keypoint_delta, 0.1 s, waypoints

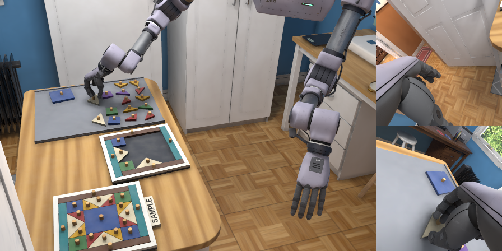R -379 838 1460, 0 100 -1, -89 0 46, 23, tips 15 28 124, 22 66 126, 5 66 126, -11 40 66, -27 37 59. L 328 790 808, 0 100 0, 38 0 92, 96, tips 15 12 123, 26 -105 124, 5 -106 125, -16 -106 122, -40 -102 103. Base. Camera 894, 1 56 83, 100 -1 0

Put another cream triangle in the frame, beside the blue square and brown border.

R485504523495500502506499503t499501500i500500500m500500500r500499500l500500499 L500500500 B500501500
